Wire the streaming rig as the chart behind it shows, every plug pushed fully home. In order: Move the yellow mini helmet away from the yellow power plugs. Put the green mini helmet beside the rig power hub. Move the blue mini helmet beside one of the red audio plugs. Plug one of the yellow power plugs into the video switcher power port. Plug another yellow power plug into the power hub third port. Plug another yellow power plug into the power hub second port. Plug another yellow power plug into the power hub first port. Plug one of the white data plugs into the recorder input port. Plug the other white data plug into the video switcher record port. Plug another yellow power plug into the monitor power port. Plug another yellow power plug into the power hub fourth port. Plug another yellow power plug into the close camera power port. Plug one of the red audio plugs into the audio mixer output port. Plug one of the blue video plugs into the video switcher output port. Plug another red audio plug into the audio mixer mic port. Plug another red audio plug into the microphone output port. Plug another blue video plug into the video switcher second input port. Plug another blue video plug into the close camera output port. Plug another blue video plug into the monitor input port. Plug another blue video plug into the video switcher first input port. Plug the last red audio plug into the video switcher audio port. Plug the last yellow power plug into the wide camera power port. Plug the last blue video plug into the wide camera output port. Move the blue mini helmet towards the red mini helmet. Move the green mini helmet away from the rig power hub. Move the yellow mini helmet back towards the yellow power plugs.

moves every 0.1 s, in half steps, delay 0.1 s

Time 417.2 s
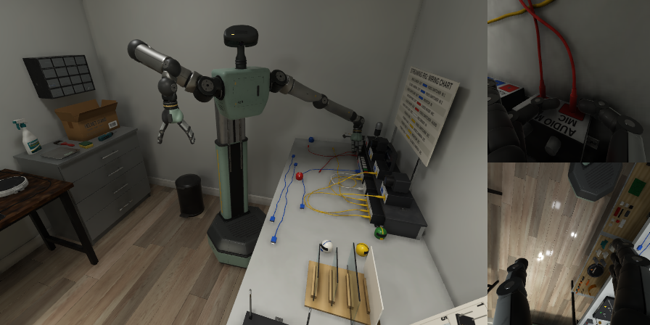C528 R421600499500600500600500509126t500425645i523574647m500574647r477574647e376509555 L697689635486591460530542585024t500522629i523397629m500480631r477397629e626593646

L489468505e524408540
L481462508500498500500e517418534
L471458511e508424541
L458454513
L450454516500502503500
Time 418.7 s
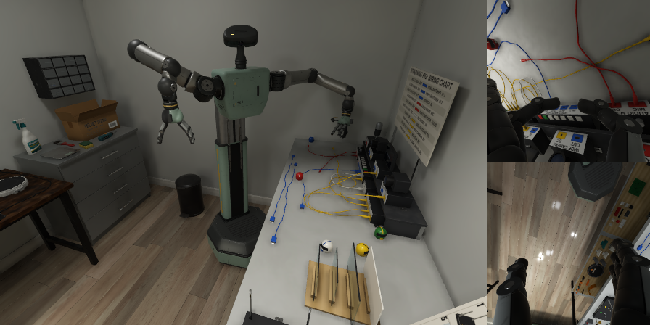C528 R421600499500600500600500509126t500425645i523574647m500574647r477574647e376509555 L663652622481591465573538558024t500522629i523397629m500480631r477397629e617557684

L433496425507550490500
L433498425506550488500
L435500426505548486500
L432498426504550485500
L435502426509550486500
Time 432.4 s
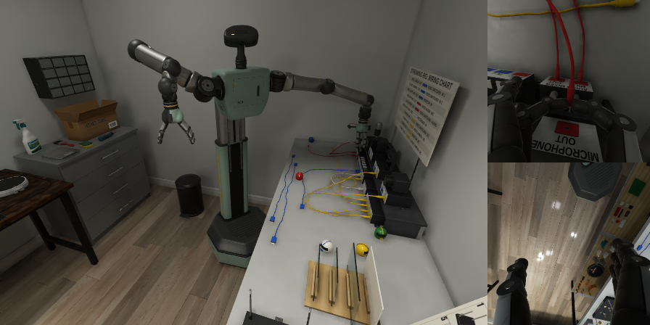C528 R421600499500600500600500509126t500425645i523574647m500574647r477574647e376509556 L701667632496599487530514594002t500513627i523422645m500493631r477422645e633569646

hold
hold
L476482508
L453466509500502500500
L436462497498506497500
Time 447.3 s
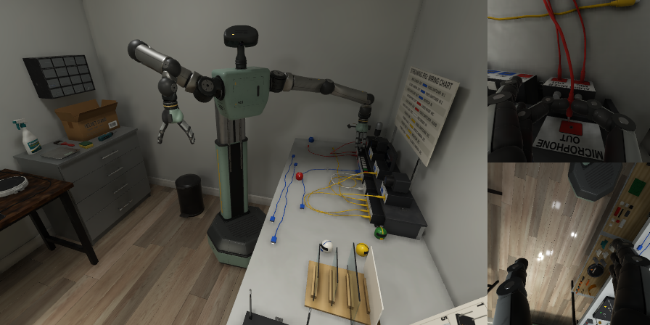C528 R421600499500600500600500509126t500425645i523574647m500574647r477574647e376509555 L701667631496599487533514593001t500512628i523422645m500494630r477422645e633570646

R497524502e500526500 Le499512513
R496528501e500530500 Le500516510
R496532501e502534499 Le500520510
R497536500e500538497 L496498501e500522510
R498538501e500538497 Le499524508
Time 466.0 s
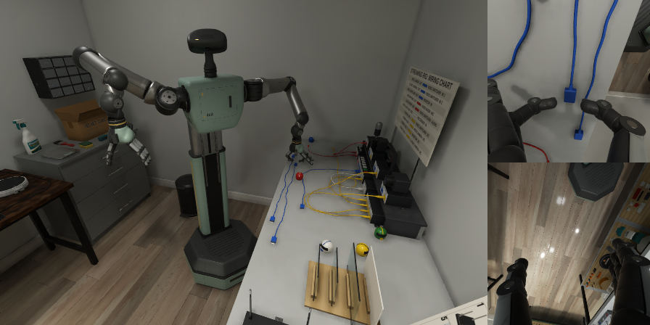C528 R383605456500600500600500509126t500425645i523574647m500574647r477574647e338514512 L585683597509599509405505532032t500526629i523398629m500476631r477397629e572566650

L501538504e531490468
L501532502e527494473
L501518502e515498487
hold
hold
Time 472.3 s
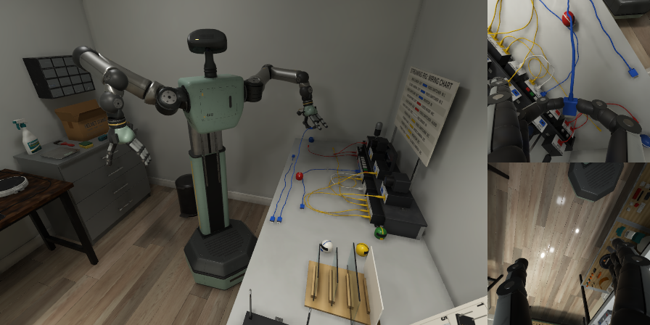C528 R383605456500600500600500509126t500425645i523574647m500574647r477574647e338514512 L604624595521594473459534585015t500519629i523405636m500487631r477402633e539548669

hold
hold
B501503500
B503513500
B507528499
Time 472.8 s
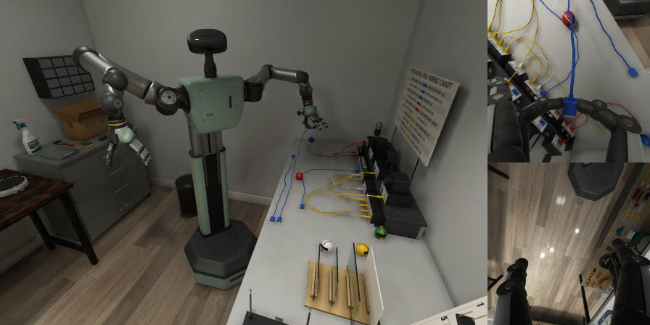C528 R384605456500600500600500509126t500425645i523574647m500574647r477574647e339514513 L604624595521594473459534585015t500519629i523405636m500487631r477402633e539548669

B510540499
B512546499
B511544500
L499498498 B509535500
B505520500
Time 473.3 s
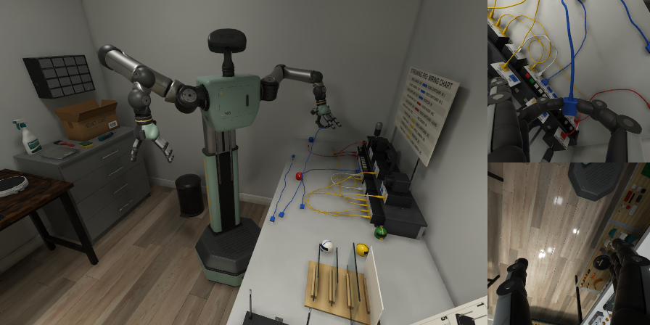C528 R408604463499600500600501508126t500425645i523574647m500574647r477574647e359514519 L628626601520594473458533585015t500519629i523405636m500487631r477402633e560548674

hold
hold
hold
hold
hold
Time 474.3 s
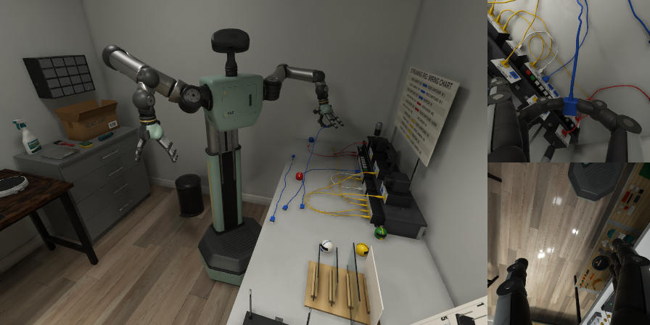C528 R409605464500600500600500508126t500425645i523574647m500574647r477574647e364514520 L630625602521594473459534585015t500519629i523405636m500487631r477402633e565548676

hold
hold
L522514496502510496500
L542530490507522493500
L551546485509530491500
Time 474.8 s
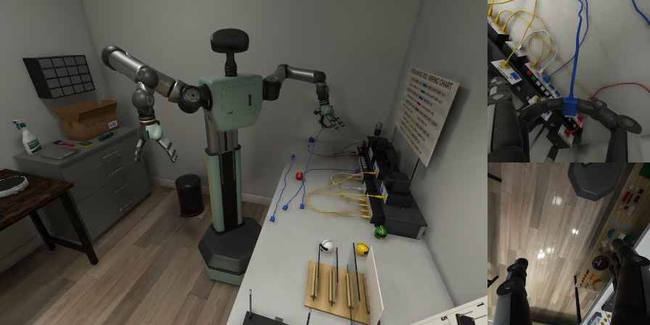C528 R408605464500600500600500508126t500425645i523574647m500574647r477574647e364514520 L633627601521594473464533587015t500519629i523405636m500487631r477402633e566548675

L553558481511534492500
L551566478511534495500
L547570476510536497500
L546570474512538499500
L543568471512538499500
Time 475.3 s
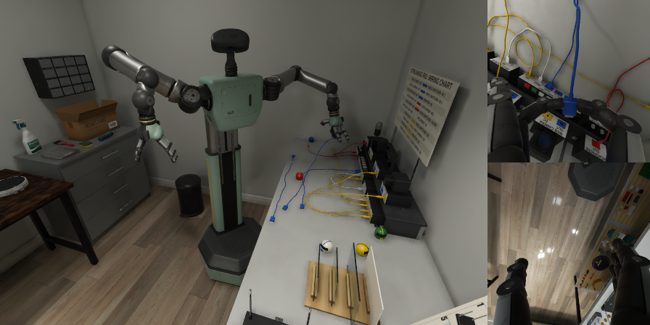C528 R409605463500600500600500508126t500425645i523574647m500574647r477574647e364514520 L647644595517596476496525597015t500519629i523405636m500487631r477402633e584551666

L542568472514536499500
L542568472519532499500
L543572471520530500500
L543576471517526503500
L540580474511518502500
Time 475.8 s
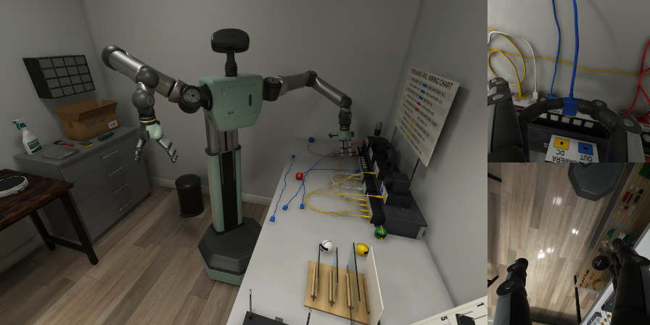C528 R409605463500600500600500508126t500425645i523574647m500574647r477574647e364514520 L659665587509599487527510596015t500519629i523405636m500487631r477402633e605557648

L538578480506512501500
L532568487
L526556491500502497500
L520542493
L514528495
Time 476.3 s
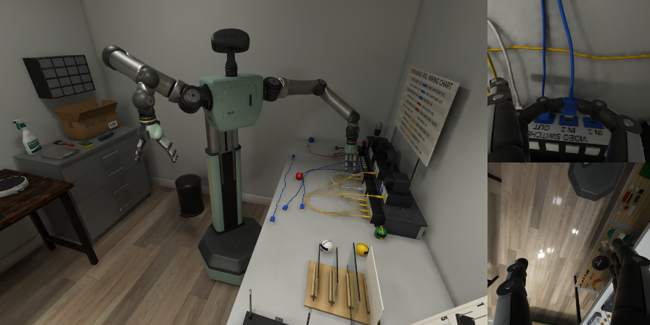C528 R409605463500600500600500508126t500425645i523574647m500574647r477574647e364514520 L668685582507599490535507593015t500519629i523405636m500487631r477402633e616568630

L506512498
L500502500
hold
hold
hold
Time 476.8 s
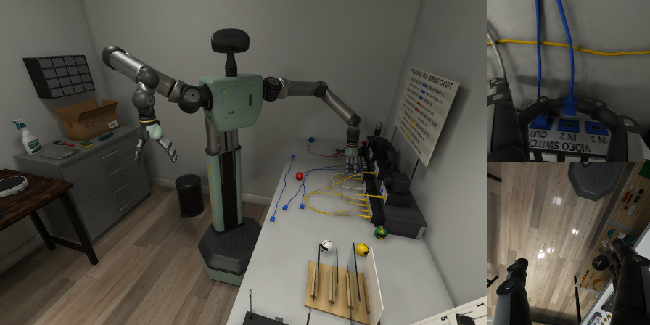C528 R409605463500600500600500508126t500425645i523574647m500574647r477574647e364514520 L669688581508599490535507593015t500519629i523405636m500487631r477402633e617570627

hold
hold
L498496501
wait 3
L508500497
L516502496499502498500
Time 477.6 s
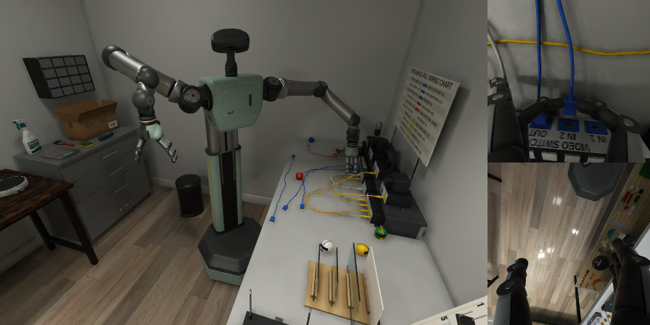C528 R409605463500600500600500508126t500425645i523574647m500574647r477574647e364514520 L670687581508599490535507593015t500519629i523405636m500487631r477402633e617570627

L518502494
L516500496
L514498495
L510498497
L506498498
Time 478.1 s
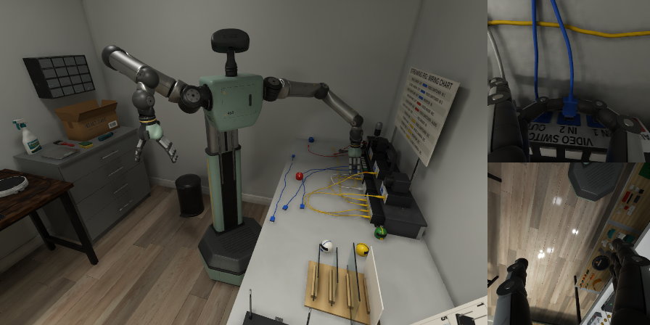C528 R409605463500600500600500508126t500425645i523574647m500574647r477574647e364514520 L675688580508599489536507593015t500519629i523405635m500487631r477401633e618572624

L503498498
L506498498
L508498497
L509500496
L511500495
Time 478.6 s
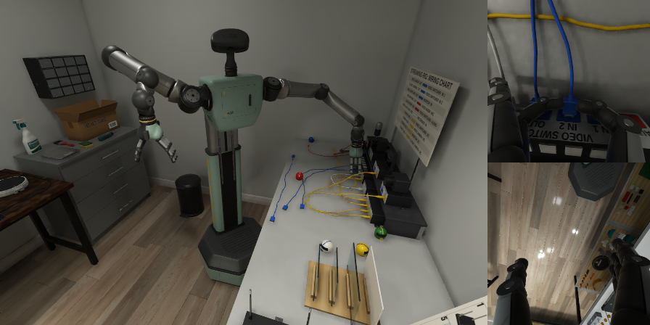C528 R409605463500600500600500508126t500425645i523574647m500574647r477574647e364514520 L676688580508599489536507593015t500519629i523404635m500487631r477401633e618573622

L513500493
L514500492
L516500491
L520500490i500492493r500493493
L522500489
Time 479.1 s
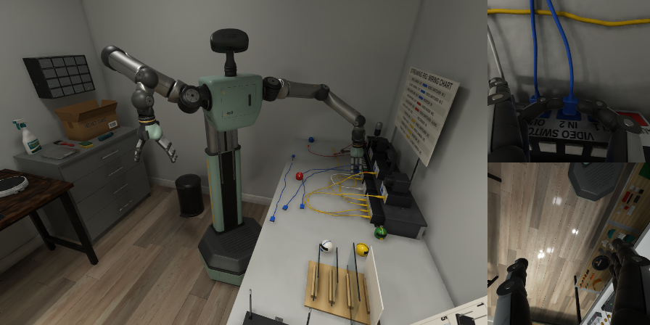C528 R408605463500600500600500508126t500425645i523574647m500574647r477574647e364514520 L677688579508599490537507593015t500519628i523404635m500487631r477401633e619574621

L523500488499496498500i500492493r500493493
L523500488i500495496r500493493
hold
L517500490
L514500492
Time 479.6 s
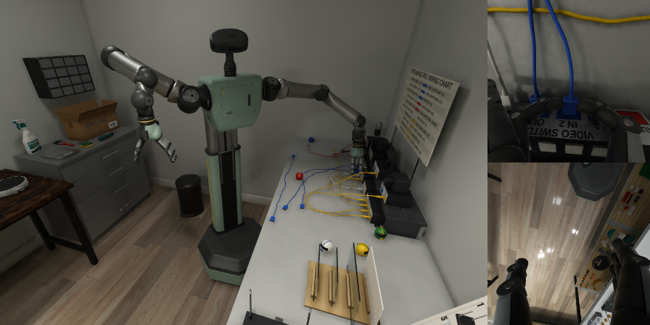C528 R408605464500600500600500508126t500425645i523574647m500574647r477574647e364514520 L677688579508599490537507592015t500519628i523397629m500487631r477399631e619575620

L513500491
L513500491
hold
hold
L506498495500498500500t500494497m500510495r500499500
L500496497t500499500m500501500
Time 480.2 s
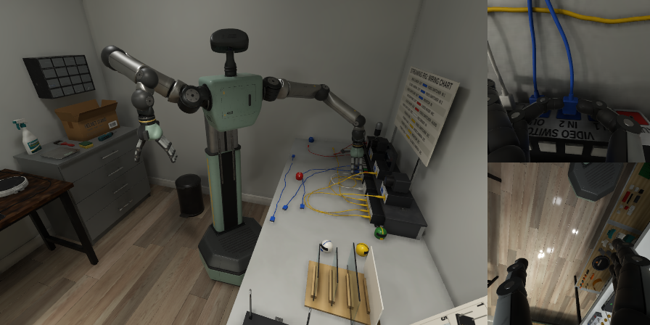C528 R408605463500600500600500508126t500425645i523574647m500574647r477574647e364514520 L677688579508599489538507592015t500519628i523396628m500487631r477399631e619574620

L494500499492496503500t500501500m500499500
L490502503485494506500
L486504505483492507500t500501499m500500499r500500501
L485504506486492508500t500501499m500500499r500502502
L489502505491496504500t500503499m500498499
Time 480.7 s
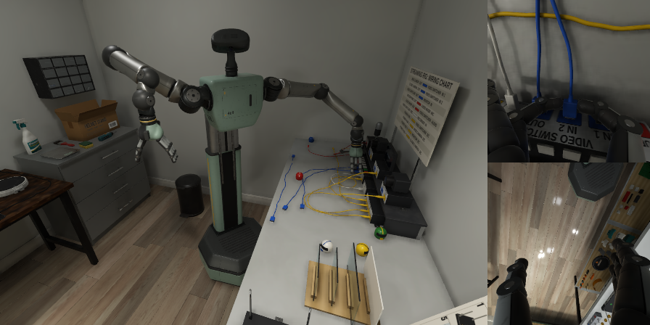C528 R409605463500600500600500508126t500425645i523574647m500574647r477574647e364514520 L675689579505598480533517593019t500521628i523396628m500485632r477398630e618573624

Lt500503500r500501500
L497498502498500501500r500497498
Lt500500501
Lt500498501m500498500r500495496
Lt500496501i500501501m500502500r500497497
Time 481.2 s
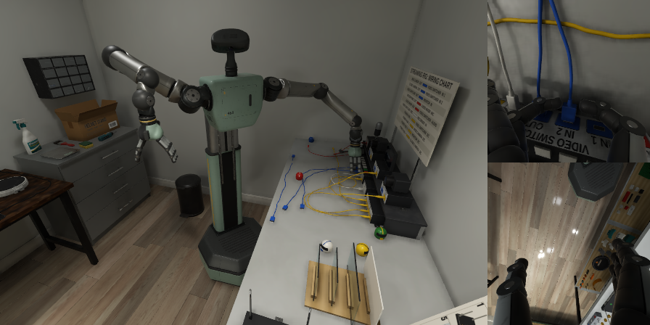C528 R409605463500600500600500508126t500425645i523574647m500574647r477574647e364514520 L674689580503597477532521592023t500524628i523396628m500483631r477400632e617573625

Lt500493501m500505500r500498498
Lt500494500
Lt500495500m500502500
Lt500499498i500501501m500505497r500498498
Lt500494495i500504503m500513492r500501500
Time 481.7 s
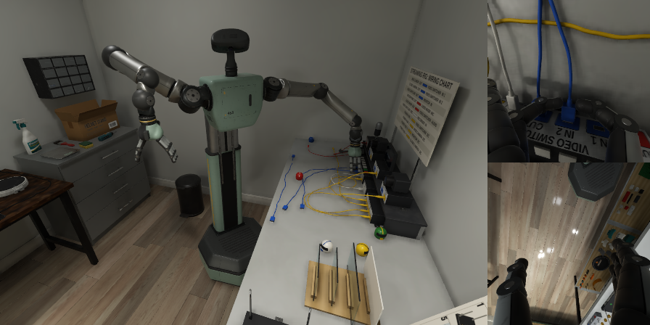C528 R409605463500600500600500508126t500425645i523574647m500574647r477574647e364514520 L674689580503597477532521592017t500518630i523397629m500484632r477400632e617573625

Lt500490493i500506505m500519487r500503503
Lt500489493i500506505m500519488r500505504
Lt500488494i500506505m500519489r500505504
Li500506505r500505504
L502496496i500507505r500505503
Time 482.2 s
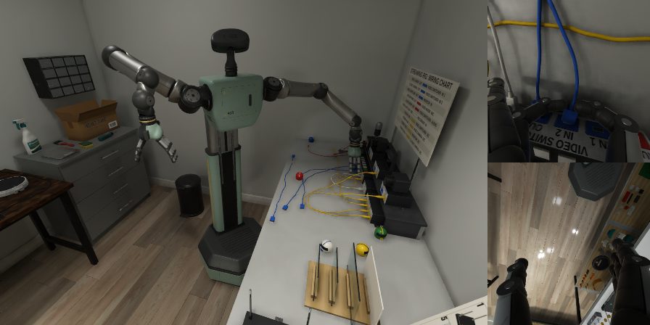C528 R409605463500600500600500508126t500425645i523574647m500574647r477574647e364514520 L674689580503597477532521593008t500516627i523405635m500490629r477406637e617572626

L506498495t500490496i500507505m500517490
L511498495t500489495i500504503r500503502
L516498491i500504503r500506503
L519498489t500490495i500502501m500516490
L523498488t500491496i500501500m500515491r500505503
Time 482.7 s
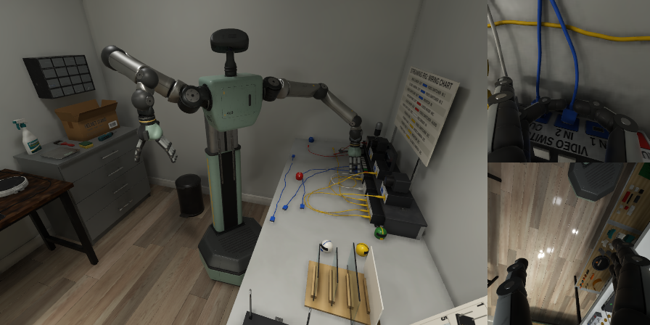C528 R408605463500600500600500508126t500425645i523574647m500574647r477574647e364514520 L674689580502597477532521593008t500515627i523412641m500490630r477411640e618573625

L527498486t500492497i500499499m500514493r500507504
Lt500493497i500502501m500513493r500507504
Lt500493498i500504502m500512494r500506503
L519500492t500494498m500511494
L514500492i500504502m500510495r500506503
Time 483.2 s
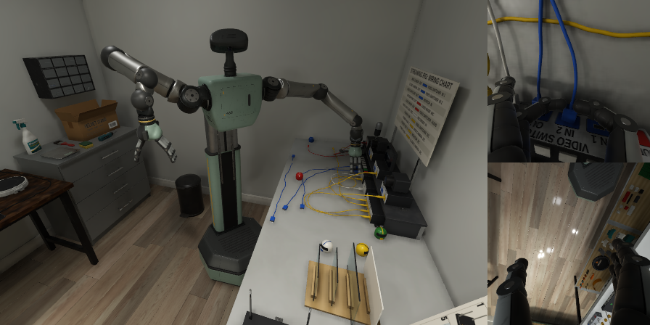C528 R408605464500600500600500508126t500425645i523574647m500574647r477574647e364514520 L674689580503597477532521592008t500515628i523415642m500490630r477414641e618574624

Lt500495498i500504502m500509495r500506503
Lm500508496r500507503
Lt500496499i500503501
Lm500507496r500507504
L514500492r500504502
L506498495t500498499i500494497m500503497r500499500
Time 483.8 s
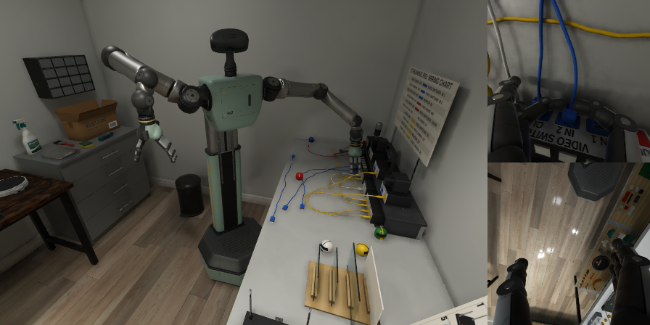C528 R408605463500600500600500508126t500425645i523574647m500574647r477574647e364514520 L674689580503597477531521593008t500515628i523421645m500490631r477416642e618573624

L500496497498500501500t500502500i500486492m500497499r500492496
L499498498491504509500t500505501i500479486m500492500r500491494
L499498498483506517500t500505501i500482487m500492501r500483488
L496498498478508521500t500505501i500489492
L496498498477508519500t500504501i500495496m500497500
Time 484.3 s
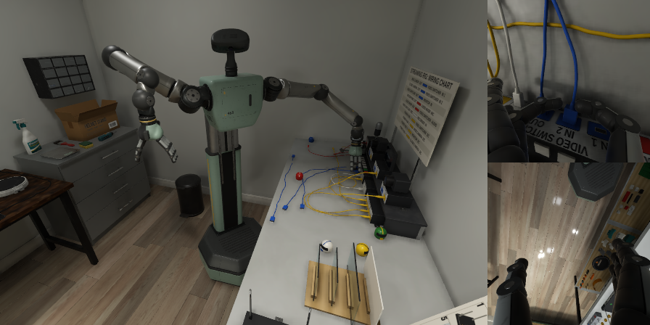C528 R409605463500600500600500508126t500425645i523574647m500574647r477574647e364514520 L674689579494595468531532589018t500518628i523401632m500483631r477403634e618574624

L497502500485504513500t500504501m500499500
L498504501494502505500r500498498
L497504500i500498498
hold
Lt500502502
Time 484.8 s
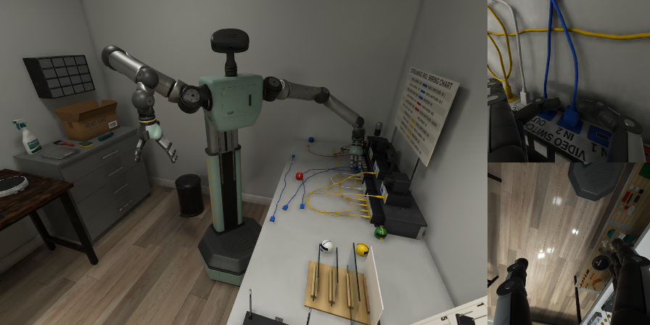C528 R408605463500600500600500508126t500425645i523574647m500574647r477574647e364514520 L673689579486591460531542585021t500521628i523400631m500481631r477399631e618578620

Lr500497497
Lt500499502i500498498m500502500r500498498
Lt500495501m500505500
Lm500505500
Lt500495500m500505500
Lt500496500m500505500
Lm500505500
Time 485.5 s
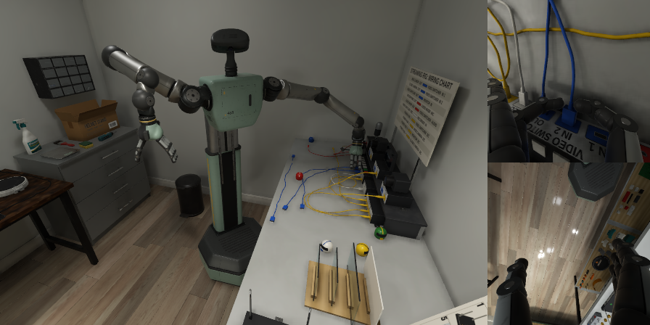C528 R409605463500600500600500508126t500425645i523574647m500574647r477574647e364514520 L674689580486591461531541586013t500516629i523400632m500486631r477400632e618578620

Lt500496500m500505500
Lt500496500m500505500
Lt500496500m500505500
Lt500495500m500500499
Lt500499499m500502499
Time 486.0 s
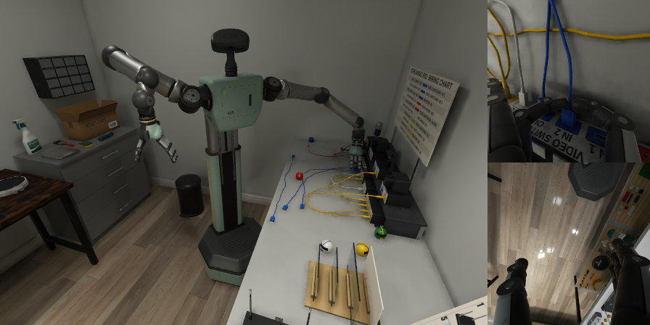C528 R409605463500600500600500508126t500425645i523574647m500574647r477574647e364514520 L673689580486591461531542585003t500513629i523400632m500492631r477400632e618578620

Lt500495496i500499499m500509494r500499499
Lt500491494i500502502m500517490r500502502
Lt500488492i500505504m500520486r500505504
Li500507505r500507505
Li500507505r500507505
Lt500488493i500507505r500507505
